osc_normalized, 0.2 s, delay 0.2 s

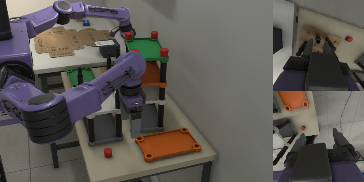R 400 -300 221, 0 0 -100, 0 -100 0, 94. L 662 503 142, 21 1 -98, 7 -100 0, 38. Base. Camera 137 -1114 821, 29 83 -49, 95 -32 1

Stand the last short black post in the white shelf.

[0.000, 0.000, 0.000, 0.000, 0.000, 0.000, -1.00, 0.001, -0.001, -0.078, 0.000, 0.000, 0.000, 0.19, 0.000, 0.000, 0.000]
